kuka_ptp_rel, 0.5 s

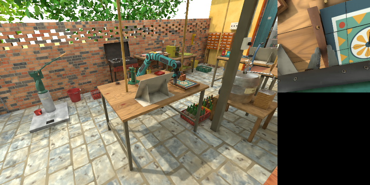R joints 98 38 58 0 84 -1, -79 -944 65, 0 0 -100, 99 -13 0, 19. Base. Camera -1317 -1858 697, 52 72 -45, 79 -61 -5

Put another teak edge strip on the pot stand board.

PTP_REL {A1 -0.03, A2 0.41, A3 0.11, A4 -0.08, A5 -0.30, A6 0.20}
GRIP(10.1)
